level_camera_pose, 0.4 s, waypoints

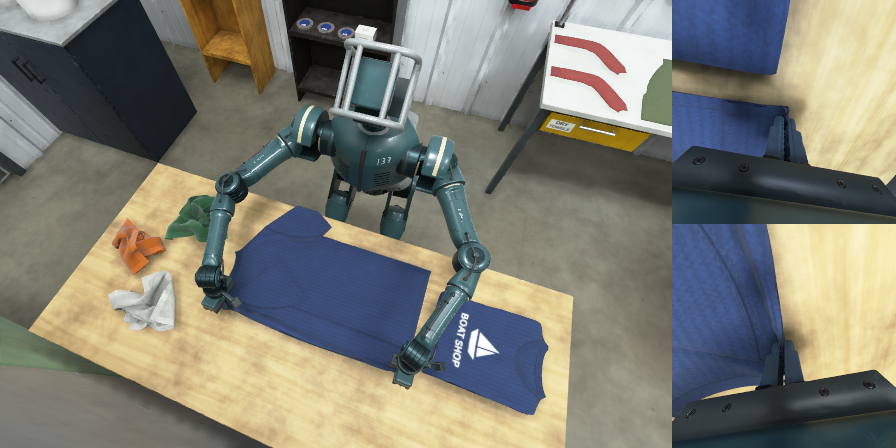R -404 1115 284, -6 99 -14, -34 -15 -93, 4. L 165 1112 73, -6 99 -13, -35 -15 -92, 3. Base. Camera 1936, -2 88 47, 100 3 0
R399779321494599486466485407004 L541778268494599487465485408003 B500500500

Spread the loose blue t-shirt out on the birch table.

R399779320494599486466484407014 L541778268494599486465485408018
